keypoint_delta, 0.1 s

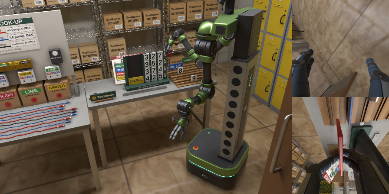R 144 776 2226, -44 89 -12, 34 5 -94, 1, tips 0 -10 145, 12 9 147, -12 8 147. L 156 1067 1287, -38 81 -45, 52 59 62, 126, tips 0 75 145, 12 -74 147, -12 -74 147. Base. Camera 1760, -3 49 87, 100 6 0

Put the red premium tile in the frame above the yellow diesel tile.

R446459454495497499492498507t500508496i500495497m500492497 L500500500
